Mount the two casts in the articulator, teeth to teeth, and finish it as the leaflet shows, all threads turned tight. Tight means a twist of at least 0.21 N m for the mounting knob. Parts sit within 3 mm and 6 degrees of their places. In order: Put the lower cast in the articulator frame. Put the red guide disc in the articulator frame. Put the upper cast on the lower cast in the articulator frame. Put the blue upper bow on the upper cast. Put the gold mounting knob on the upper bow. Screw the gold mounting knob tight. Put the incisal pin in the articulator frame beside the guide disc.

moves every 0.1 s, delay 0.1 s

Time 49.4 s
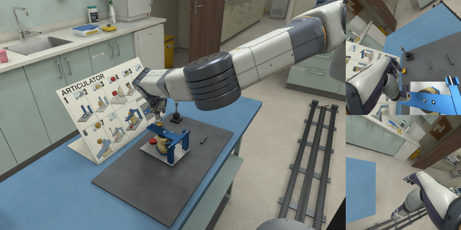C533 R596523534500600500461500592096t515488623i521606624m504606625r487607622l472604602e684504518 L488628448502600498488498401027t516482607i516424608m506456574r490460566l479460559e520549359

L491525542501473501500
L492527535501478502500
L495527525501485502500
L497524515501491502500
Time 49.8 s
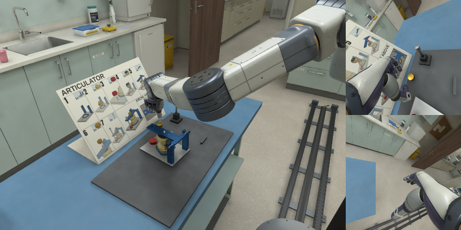C533 R596523534500600500461500592096t515488623i521606624m504606625r487607622l472604602e684504518 L484638464501600500524499403027t516482607i516424608m506456574r490460566l479461560e521562369

L499519507500495501500
L499514503
L499509501
L500506500
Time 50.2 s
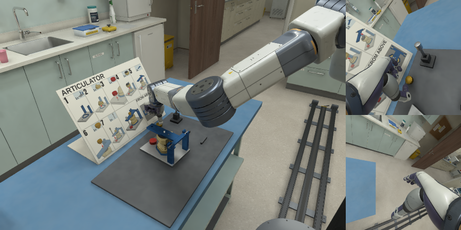C533 R596523534500600500461500592096t515488623i521606624m504606625r487607622l472604602e684504518 L483646467501600500530500405027t516482607i516424608m506456574r490460566l479461560e523570374

hold
hold
hold
L500505500t500498499i500502499
L500510500500499500500t501493499i501507498m500500498r500499498l500499498
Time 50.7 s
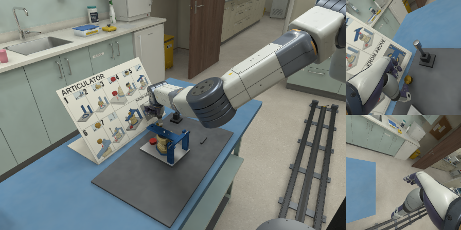C533 R596523534500600500461500592096t515488623i521606624m504606625r487607622l472604602e684504518 L484647467500600500530500404027t516482607i516424608m506456574r490460566l479461560e523571375

L500514500t500497499i500503499m500501500r500500499l500500499
L500513500t501492499i501507498m500500498r500499498l500499498
L500512500t500501500i500501500m500500501r500500501l500500501
L500510500t501496500i501506499m500500498r500500499l500500499
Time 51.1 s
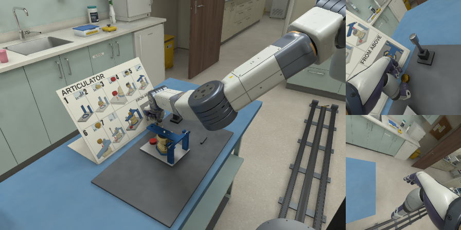C533 R596523534500600500461500592096t515488623i521606624m504606625r487607622l472604602e684504518 L484652467501600500530500405017t516476605i517431606m506457573r490460565l479461558e525574376

L500508500t500503501i499496502m500500502r500500501l500500501
L500506500r500500501l500500501
L500504500
Lt500502500
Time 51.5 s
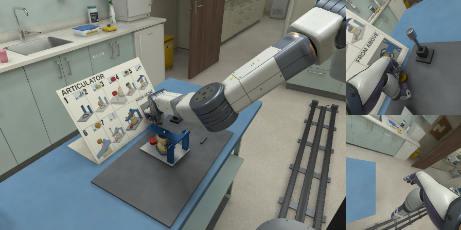C533 R596523534500600500461500592096t515488623i521606624m504606625r487607622l472604602e684504518 L483655467500600500531500405020t516477606i517428608m506457574r490460566l478461559e526576377

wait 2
Lt501490500i501510500
Lt500497500i500503499m500500499r500500499
Lt500497500i500504500m500500499r499500500
Lt500503500i500501500
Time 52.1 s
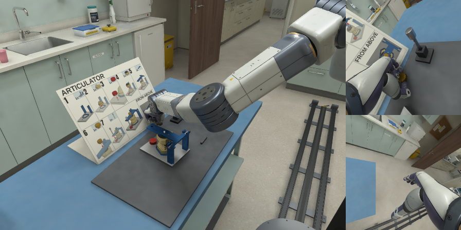C533 R596523534500600500461500592096t515488623i521606624m504606625r487607622l472604602e684504518 L484655467500600500531500405014t517474607i517433608m506457574r490460566l478461560e526576378

Lt500499499i501506498m500500499r500500499l501500499
Lt501494498i502510496m500500497r500500497l501500497
Lt501491497i502511495m500500497
Lt501491497m500500497r500500497
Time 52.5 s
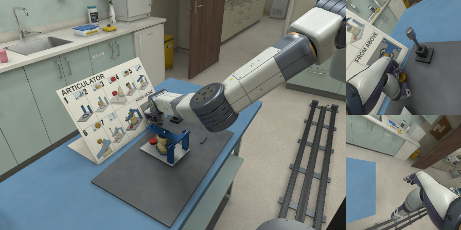C533 R596523534500600500461500592096t515488623i521606624m504606625r487607622l472604602e684504518 L484655467500600500530500405013t517474606i518436607m506457573r490460565l479461559e526576378

Lt501489497i502510497m500500497r500500497l501500498
Lm500500497l501500498
Lm500500497r500500497l500500498
Li501511495m500500497r500499497l500500498
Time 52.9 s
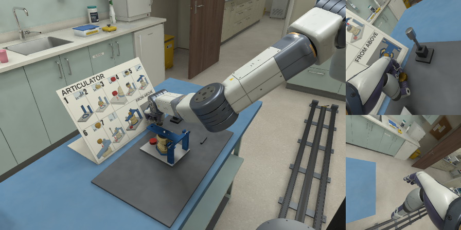C533 R596523534500600500461500592096t515488623i521606624m504606625r487607622l472604602e684504518 L484655467500600500531500405011t517473606i519436608m506456569r490460561l479460556e526576377

hold
L500495500t501491496m500500497r500499497l500499498
L500487499
L500479497500496500500
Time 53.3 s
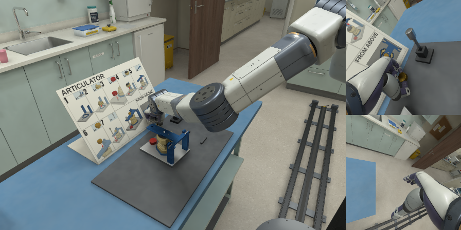C533 R596523534500600500461500592096t515488623i521606624m504606625r487607622l472604602e684504518 L484655467500600500530500405011t517472607i518436608m506456565r490459558l479460553e526575377

L501474494500490500500m500499498r500499499l500499498
L502473491500483500500
L503476488500477500500
L504479486500471500500m500499500r500499499
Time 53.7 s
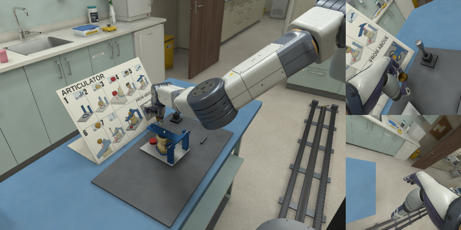C533 R596523534500600500461500592096t515488623i521606624m504606625r487607622l472604602e684504518 L484645464500600500543500410011t518472607i518436608m506456563r490458557l478459551e524569371

L504480484500467500500
L504482483500465500500
L503484482500465500500
L504486482500464499500
